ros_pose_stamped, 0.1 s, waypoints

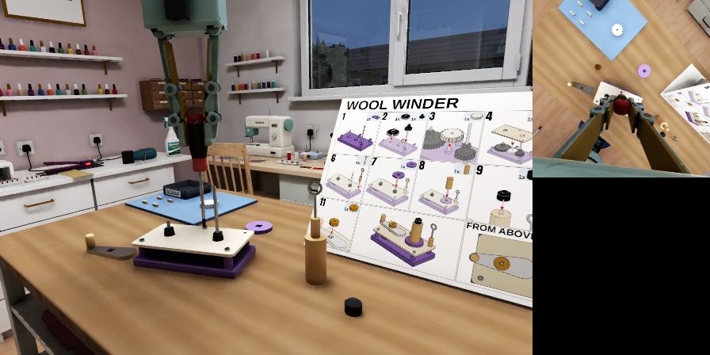R 667 109 221, 0 0 -100, 44 -90 0, 31. Base. Camera 208 -296 270, 84 49 -22, 50 -87 -4
pose: {position: {x: 0.6675, y: 0.1086, z: 0.2212}, orientation: {x: -0.974, y: -0.226, z: -0.001, w: 0.001}}
gripper: {position: 0.0306}
base: {forward: 0.0000, left: 0.0000, turn_left: 0.000}

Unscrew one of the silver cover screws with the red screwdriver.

pose: {position: {x: 0.6668, y: 0.1083, z: 0.2209}, orientation: {x: -0.992, y: -0.126, z: -0.001, w: 0.001}}
gripper: {position: 0.0003}
base: {forward: -0.0006, left: 0.0002, turn_left: 0.000}
